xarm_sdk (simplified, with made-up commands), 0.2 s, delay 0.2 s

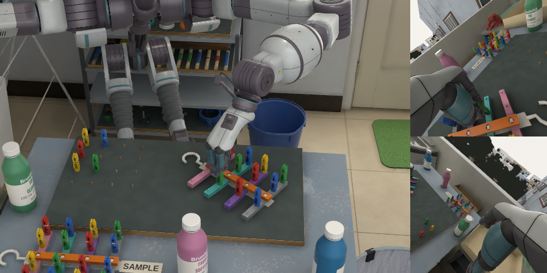R 550 -479 363, 0 0 -100, 100 0 0, 119, tips 21 -14 152, 30 130 154, 6 130 155. L 834 64 90, 2 -3 -100, -72 70 -4, 0, tips 21 -46 152, 25 -71 155, 9 -55 79. Camera 2087 -288 1240, -76 19 -63, 25 97 -1
right.set_servo_cartesian([550.0, -479.1, 362.9, 179.9, 0.0, 89.9])
right.set_gripper_position(850)
right.move_thumb(21.3, -13.6, 151.9)
right.move_index(30.0, 129.6, 153.6)
right.move_middle(5.7, 130.3, 154.5)
left.set_servo_cartesian([833.7, 64.3, 90.3, -178.0, -0.5, -134.2])
left.set_gripper_position(0)
left.move_thumb(20.6, -45.5, 152.1)
left.move_index(25.4, -70.5, 154.6)
left.move_middle(8.6, -55.3, 79.1)

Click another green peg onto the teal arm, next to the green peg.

right.set_servo_cartesian([550.1, -479.0, 362.8, 179.9, 0.0, 90.0])
left.set_servo_cartesian([833.4, 64.9, 88.0, -178.1, -0.5, -134.2])
left.set_gripper_position(2)
left.move_thumb(20.9, -43.3, 151.7)
left.move_index(25.4, -72.1, 154.9)
left.move_middle(8.6, -55.3, 79.2)
